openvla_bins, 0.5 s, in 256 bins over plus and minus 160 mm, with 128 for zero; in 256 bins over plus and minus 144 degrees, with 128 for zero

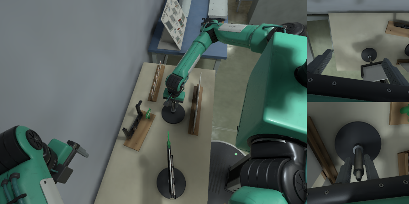R 119 15 1029, 7 53 84, -95 -23 22, 27. L -220 195 467, 8 53 84, 40 -79 46, 110. Base. Camera 996, -8 -53 -84

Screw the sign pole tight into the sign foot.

128 128 128 124 97 80 63 128 128 128 128 128 128 255 128 128 128
